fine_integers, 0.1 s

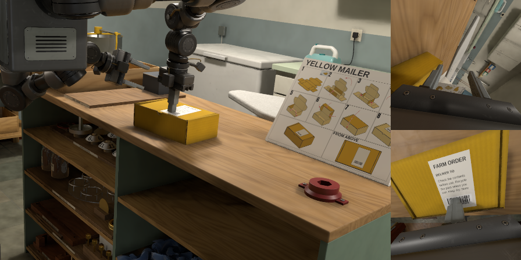R 483 -28 87, -1 9 -100, 19 -98 -9, 0. L 489 169 146, 92 -15 -35, 38 18 91, 60. Base. Camera -338 -1216 454, 59 76 -29, 80 -59 8
48271,-2775,8714,-30318,-2984,8,0,48938,16945,14647,13606,14793,7664,6004,0,0,0

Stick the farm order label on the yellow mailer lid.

48274,-2777,8116,-30318,-2982,121,0,49112,16852,14530,13609,14804,7652,6004,1,0,0
